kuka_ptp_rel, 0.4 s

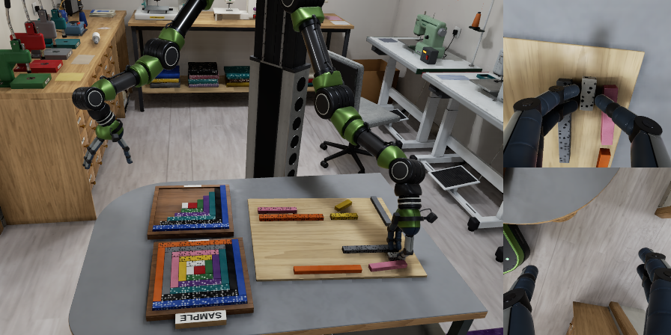R joints -9 46 39 14 -110 22, 685 -98 97, 20 2 -98, 96 -22 19, 126, tips 0 -75 146, 12 74 147, -12 74 147. L joints 71 33 51 21 -48 146, 322 812 39, 0 0 -100, 69 72 0, 20, tips 0 19 145, 12 -18 146, -12 -19 146. Torso joints 732. Base. Camera 1271 1047 828, -65 -55 -52, -67 75 4

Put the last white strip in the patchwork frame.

L: PTP_REL {A1 -0.04, A2 0.31, A3 -1.42, A4 0.36, A5 1.04, A6 -0.52}
L: GRIP(21.2)
L: SET_middle({middle_x 0.0, middle_y 2.5, middle_z 0.0})
